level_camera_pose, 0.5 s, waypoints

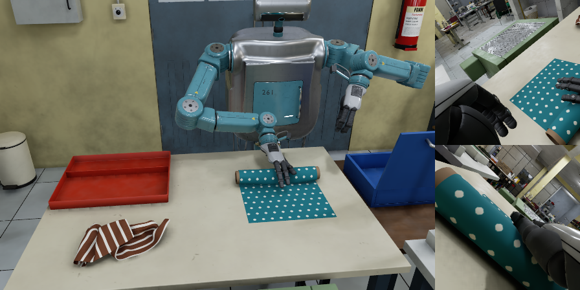R 196 698 1063, 4 95 -32, 7 -32 -94, 28, tips 56 105 73, 27 143 97, 4 153 102. L 391 503 1099, -25 97 5, 18 0 98, 27, tips 15 -26 124, 21 -68 125, 4 -68 125. Base. Camera 685, -1 46 89, 100 2 0
R549674516504595468507468406028t500500500i500500500m500500500 L598626525475597505518500598027t500500500i500500500m500500500 B500500500

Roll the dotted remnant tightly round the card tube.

R550677499503595469508469405030t500498503 Li501499500m500499501
